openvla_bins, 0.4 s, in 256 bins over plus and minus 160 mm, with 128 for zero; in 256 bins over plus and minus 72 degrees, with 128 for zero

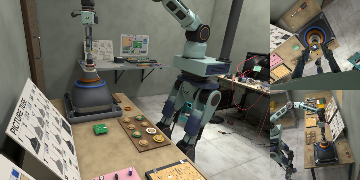R -257 -238 961, -6 94 34, -11 -34 93, 47. Base. Camera 480, 6 -94 -34

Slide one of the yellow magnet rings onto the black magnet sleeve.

126 147 135 128 126 127 69 128 128 128
